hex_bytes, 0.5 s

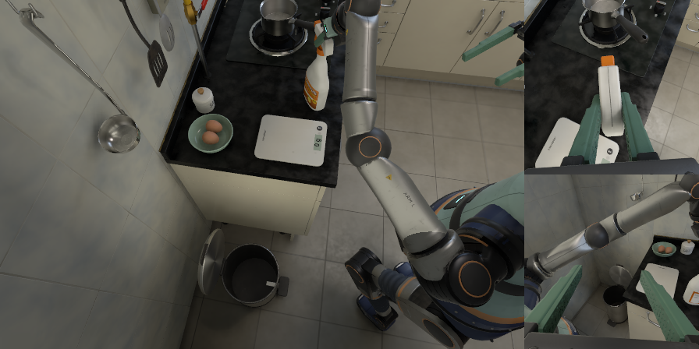R 426 465 456, -87 33 -35, -30 21 93, 80. L 148 596 692, -17 83 54, 95 -1 31, 24. Camera 1680, -3 90 44, 100 4 0

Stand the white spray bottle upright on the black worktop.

8008008008008008000007808058EA7F980080BFFF
